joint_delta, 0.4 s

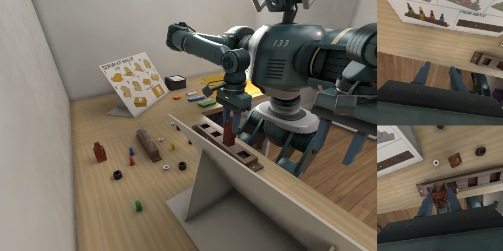R joints 103 1 -97 101 -79 80 -81, 328 82 132, 0 0 -100, 0 -100 0, 33. L joints 93 91 -74 132 102 -104 42, 292 362 194, 1 0 -100, 0 -100 0, 47. Torso joints 363. Base. Camera 708 501 454, -41 -77 -49, -87 49 -4

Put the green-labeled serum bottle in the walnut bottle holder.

R453412458468449455559491
